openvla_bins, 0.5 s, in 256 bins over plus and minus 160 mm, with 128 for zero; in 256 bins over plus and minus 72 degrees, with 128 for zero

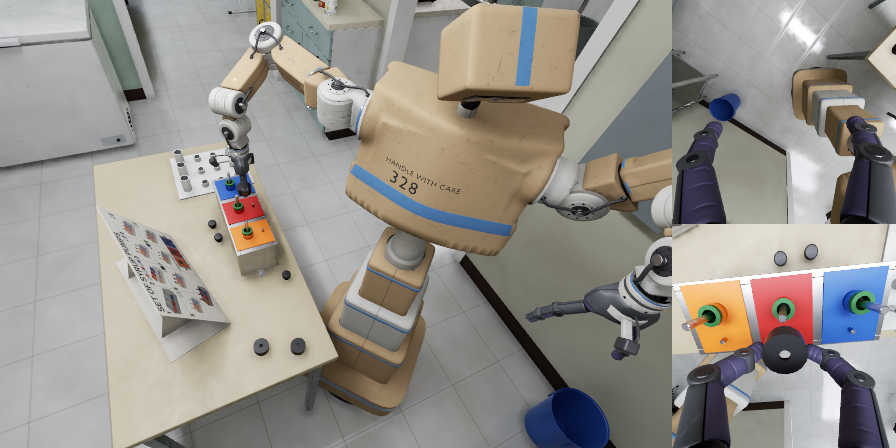R -298 -118 1158, -10 62 78, -29 -76 58, 38, tips 0 -27 145, 0 28 146. L 429 198 639, -10 62 78, -90 -39 20, 126, tips 0 74 146, 0 -74 147. Base. Camera 1093, 10 -62 -78

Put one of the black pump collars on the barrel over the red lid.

108 140 129 128 128 128 47 128 128 128 128 128 128 128 128 128 128 128 128 255 128 128 128 128 128 128 128 128 128
